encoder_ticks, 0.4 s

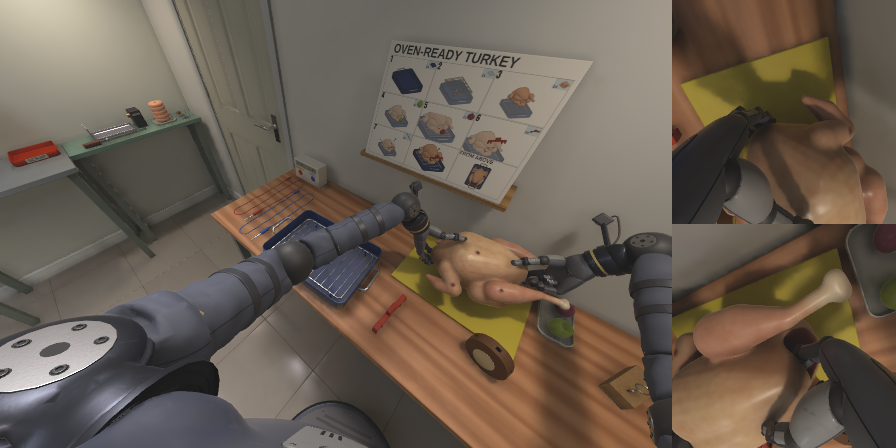R joints 47 34 -17 57 70 -102 82, 605 -301 1021, -9 94 -33, 12 -32 -94, 47, tips 15 16 124, 23 78 125, 8 78 126, -10 43 56, -22 42 51. L joints 55 1 -52 59 61 -65 127, 639 -142 1008, 9 -96 -28, -17 -29 94, 96, tips 15 6 123, 21 -123 114, 3 -127 113, -13 -122 112, -28 -113 96. Torso joints 820. Base. Camera 132 26 1532, 65 25 -72, 35 -94 0
2583,2434,1858,2694,2847,889,2981,47,15,16,124,23,78,125,8,78,126,-10,43,56,-22,42,51,2668,2057,1457,2715,2747,1311,3496,96,15,6,123,21,-123,114,3,-127,113,-13,-122,112,-28,-113,96,820,0,0,2048

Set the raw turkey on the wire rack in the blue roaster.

2575,2441,1861,2727,2849,885,2998,32,21,49,115,23,62,123,6,51,117,-11,43,56,-22,42,51,2669,2064,1456,2741,2741,1307,3511,93,15,-3,124,21,-107,120,4,-116,116,-12,-118,114,-28,-113,95,821,0,0,2048
